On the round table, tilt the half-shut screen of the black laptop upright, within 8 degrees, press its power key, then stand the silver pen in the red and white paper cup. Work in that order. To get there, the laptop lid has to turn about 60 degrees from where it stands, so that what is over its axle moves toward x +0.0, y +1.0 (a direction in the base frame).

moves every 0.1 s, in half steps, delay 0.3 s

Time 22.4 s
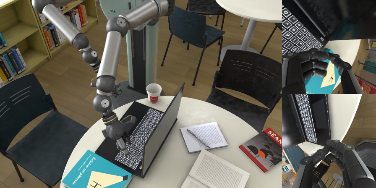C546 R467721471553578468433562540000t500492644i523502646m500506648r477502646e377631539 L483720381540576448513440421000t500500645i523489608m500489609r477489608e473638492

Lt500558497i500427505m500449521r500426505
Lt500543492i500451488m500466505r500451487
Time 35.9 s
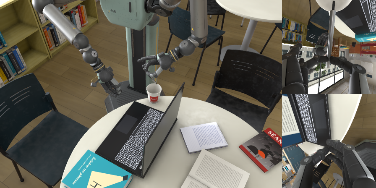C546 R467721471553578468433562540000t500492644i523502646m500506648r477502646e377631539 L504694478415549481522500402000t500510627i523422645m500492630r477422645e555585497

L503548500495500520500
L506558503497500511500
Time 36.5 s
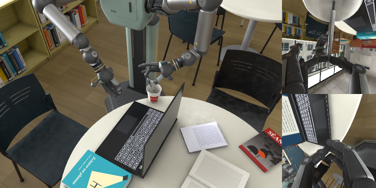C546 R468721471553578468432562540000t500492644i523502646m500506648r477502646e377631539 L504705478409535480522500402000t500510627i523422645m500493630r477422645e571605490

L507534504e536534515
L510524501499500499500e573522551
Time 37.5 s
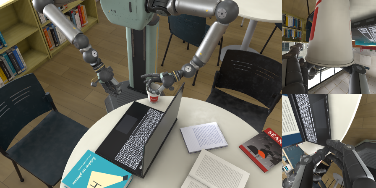C546 R467721471553578468433562540000t500492644i523502646m500506648r477502646e377631539 L507723478409535479522499402000t500510627i523422645m500493630r477422645e594625501

L500500503m500499500
Lt500501500
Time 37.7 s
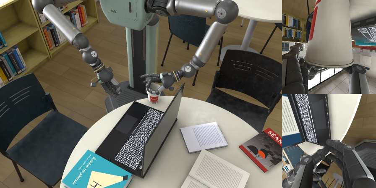C546 R467721471553578468433562540000t500492644i523502646m500506648r477502646e377631539 L507723478409535479522499402000t500510627i523422645m500493630r477422645e594625501

Lt500501500m500499499
Lt500504500m500497499
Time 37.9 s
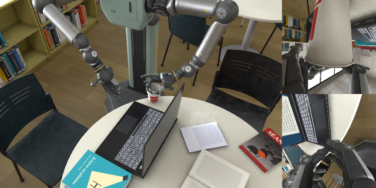C546 R467721471553578468433562540000t500492644i523502646m500506648r477502646e377631539 L507723478409535479522499402001t500511627i523422645m500492631r477422645e594625501

Lt500509501i500492496m500492499r500492496
Lt500511501i500484491m500487499r500485491
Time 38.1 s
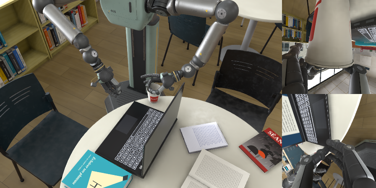C546 R467721471553578468432562540000t500492644i523502646m500506648r477502646e377631539 L507723478409535479522499402003t500511627i523422645m500491631r477422645e594625501

Lt500508501i500483490m500487499r500484491
Lt500504501i500485490m500490500r500485490
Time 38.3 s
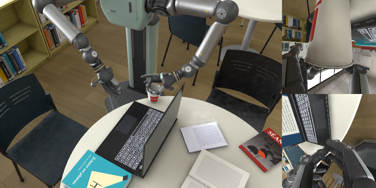C546 R468721471553578468432562540000t500492644i523502646m500506648r477502646e377631539 L507723478409535479522500402005t500513627i523422645m500490631r477422645e594625501

Li500490492m500494501r500490492
L500496503i500494495r500494495
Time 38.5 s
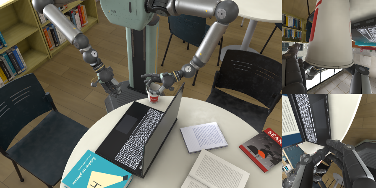C546 R468721471553578468432562540000t500492644i523502646m500506648r477502646e377631539 L507723478409535479522500402017t500518628i523415641m500484630r477415641e594625501

L510492504i500496497m500499501
L519486507m500501500
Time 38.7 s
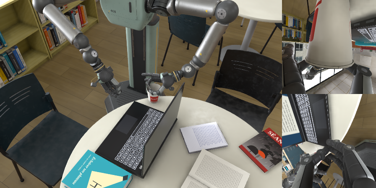C546 R468721471553578468432562540000t500492644i523502646m500506648r477502646e377631539 L507723478409535479522500402027t500522628i523404635m500477630r477404635e594625501

L526480508500500500500m500504500
L533476509m500505500r500499499
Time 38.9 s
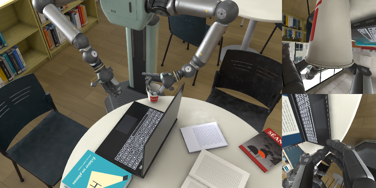C546 R468721471553578468432562540000t500492644i523502646m500506648r477502646e377631539 L507723478409535479522500402030t500522628i523400631m500474630r477402633e594625501

L544464512
L554452516
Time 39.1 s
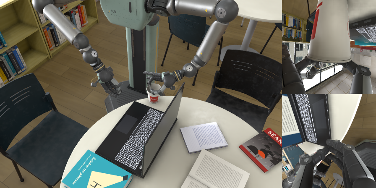C546 R467721471553578468432562540000t500492644i523502646m500506648r477502646e377631539 L509722479409535479522500402031t500522629i523397629m500474631r477399630e593623500

L558446517r500498498
L557448516m500501500r500498498
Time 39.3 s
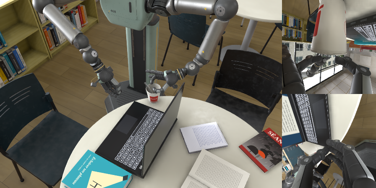C546 R467721471553578468433562540000t500492644i523502646m500506648r477502646e377631539 L513719480409535480522500402028t500523629i523397629m500477631r477398630e592619500

L543460513
L527476509
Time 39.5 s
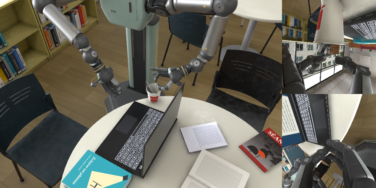C546 R467721471553578468433562540000t500492644i523502646m500506648r477502646e377631539 L519714481409535480522500402026t500523629i523397629m500479631r477399631e589613500

L513488504
hold
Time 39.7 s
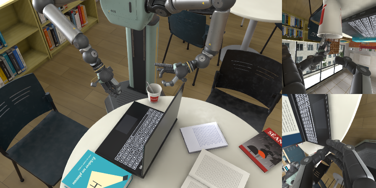C546 R467721471553578468433562540000t500492644i523502646m500506648r477502646e377631539 L525709482409536479522500402026t500522629i523398629m500479630r477399631e587608501

hold
L499498504
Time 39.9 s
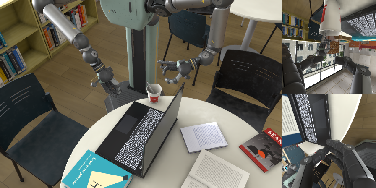C546 R467721471553578468433562540000t500492644i523502646m500506648r477502646e377631539 L528706483409535480522500402025t500522629i523398629m500479630r477399631e586606501

hold
hold
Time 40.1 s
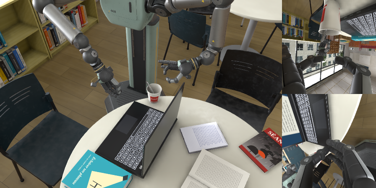C546 R467721471553578468433562540000t500492644i523502646m500506648r477502646e377631539 L529706483409535480522500402025t500522629i523398629m500480630r477399631e586606502

hold
hold
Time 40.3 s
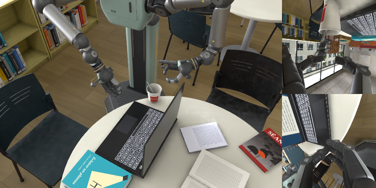C546 R467721471553578468432562540000t500492644i523502646m500506648r477502646e377631539 L529706483409535480522500402025t500522629i523398629m500480630r477399631e587606502

hold
hold
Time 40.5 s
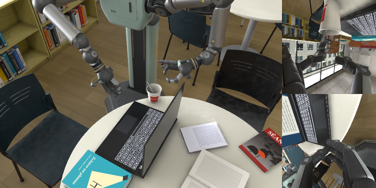C546 R467721471553578468432562540000t500492644i523502646m500506648r477502646e377631539 L529706483409535480522500402025t500522629i523398629m500480630r477399631e587606502

hold
hold
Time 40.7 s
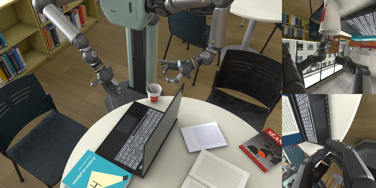C546 R467721471553578468432562540000t500492644i523502646m500506648r477502646e377631539 L529706483409535480522500402025t500522629i523398629m500480630r477399631e587606502

hold
hold
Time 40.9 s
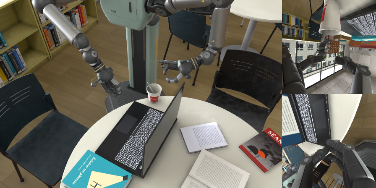C546 R467721471553578468432562540000t500492644i523502646m500506648r477502646e377631539 L529706483409535480522500402025t500522629i523398629m500480630r477399631e587606502

hold
hold
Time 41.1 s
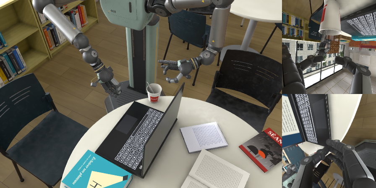C546 R467721471553578468432562540000t500492644i523502646m500506648r477502646e377631539 L529706483409535480522500402025t500522629i523398629m500480630r477399631e587606502

done
